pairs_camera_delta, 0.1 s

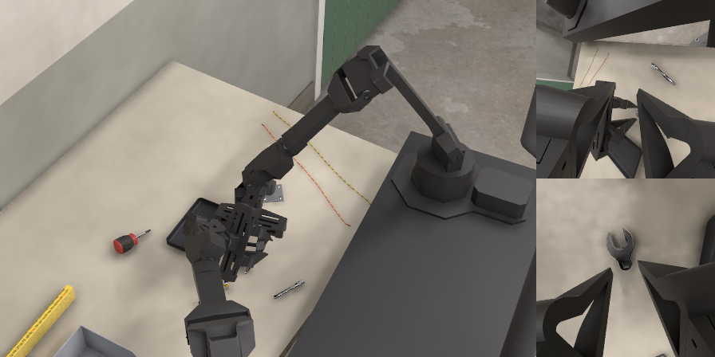R -42 162 1945, -5 79 61, -95 -22 21, 31. L -8 135 1791, 58 13 81, -32 94 8, 27. Camera 2268, 0 -70 -72

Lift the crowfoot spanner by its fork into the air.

R: position x=-2 y=+5 z=+2 rotation rx=+0.1 ry=-0.4 rz=+0.1 | L: position x=+0 y=+0 z=+0 rotation rx=+0.0 ry=+0.0 rz=+0.1
